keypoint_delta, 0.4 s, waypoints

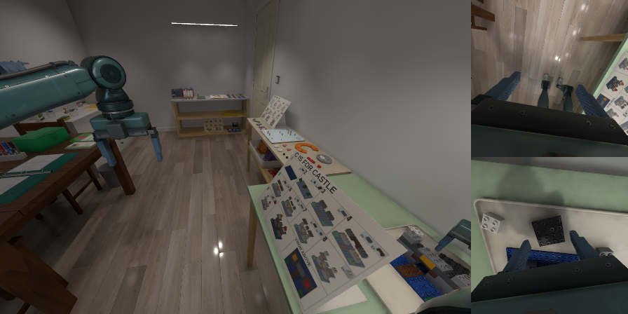R 692 518 255, 1 100 0, 47 0 -88, 78. L -274 224 371, 0 100 0, 98 0 19, 110. Base. Camera 569, 0 51 86, 100 0 0

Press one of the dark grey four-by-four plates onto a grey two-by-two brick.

R502532501500500501498500500 B500500500
